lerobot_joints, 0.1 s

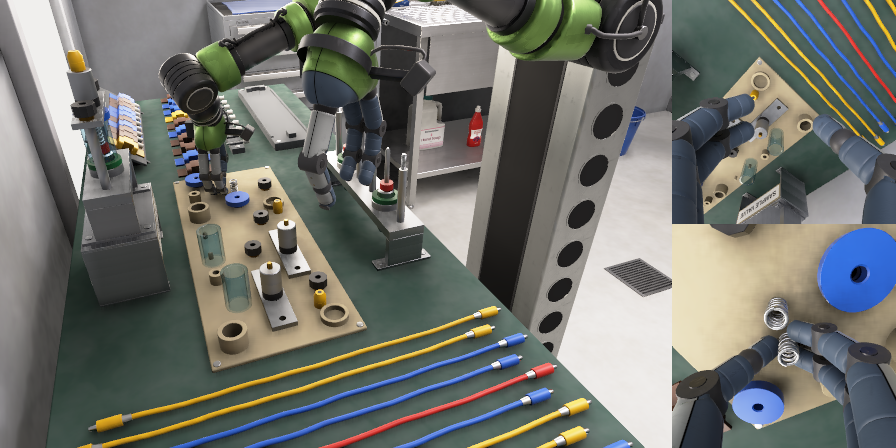R joints -10 18 54 -32 -97 -51, 509 -200 19, 0 0 -100, 43 90 0, 6, tips 0 -12 146, 12 11 148, -12 12 148. L joints 5 -10 125 -21 -81 -149, 437 290 244, 0 0 -100, 78 63 0, 44, tips 0 31 146, 12 -31 147, -12 -30 147. Torso joints 813. Base. Camera 605 718 478, -30 -79 -53, -93 36 -2
{"right_j1.pos": -10.5, "right_j2.pos": 18.0, "right_j3.pos": 53.9, "right_j4.pos": -31.7, "right_j5.pos": -97.0, "right_j6.pos": -50.9, "right_grip.pos": 5, "right_thumb_x.pos": 0.0, "right_thumb_y.pos": -11.7, "right_thumb_z.pos": 146.5, "right_index_x.pos": 11.5, "right_index_y.pos": 11.1, "right_index_z.pos": 147.6, "right_middle_x.pos": -11.5, "right_middle_y.pos": 11.8, "right_middle_z.pos": 147.7, "left_j1.pos": 4.8, "left_j2.pos": -9.5, "left_j3.pos": 125.2, "left_j4.pos": -21.3, "left_j5.pos": -81.4, "left_j6.pos": -149.0, "left_grip.pos": 35, "left_thumb_x.pos": 0.0, "left_thumb_y.pos": 31.1, "left_thumb_z.pos": 145.7, "left_index_x.pos": 11.5, "left_index_y.pos": -30.5, "left_index_z.pos": 147.2, "left_middle_x.pos": -11.5, "left_middle_y.pos": -30.2, "left_middle_z.pos": 146.8, "t1.pos": 813.5, "forward.pos": 0.0, "left.pos": 0.0, "turn_left.pos": 0.0}

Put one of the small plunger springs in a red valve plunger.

{"right_j1.pos": -10.5, "right_j2.pos": 18.0, "right_j3.pos": 53.8, "right_j4.pos": -31.7, "right_j5.pos": -96.9, "right_j6.pos": -50.9, "right_grip.pos": 0, "right_thumb_x.pos": 0.0, "right_thumb_y.pos": -6.3, "right_thumb_z.pos": 143.4, "right_index_x.pos": 11.5, "right_index_y.pos": 7.2, "right_index_z.pos": 145.0, "right_middle_x.pos": -11.5, "right_middle_y.pos": 7.9, "right_middle_z.pos": 145.1, "left_j1.pos": 4.8, "left_j2.pos": -9.5, "left_j3.pos": 125.2, "left_j4.pos": -21.3, "left_j5.pos": -81.4, "left_j6.pos": -149.0, "left_grip.pos": 35, "left_thumb_x.pos": 0.0, "left_thumb_y.pos": 31.5, "left_thumb_z.pos": 145.9, "left_index_x.pos": 11.5, "left_index_y.pos": -30.6, "left_index_z.pos": 147.1, "left_middle_x.pos": -11.5, "left_middle_y.pos": -29.6, "left_middle_z.pos": 146.7, "t1.pos": 813.4, "forward.pos": -0.1, "left.pos": -0.1, "turn_left.pos": 0.0}
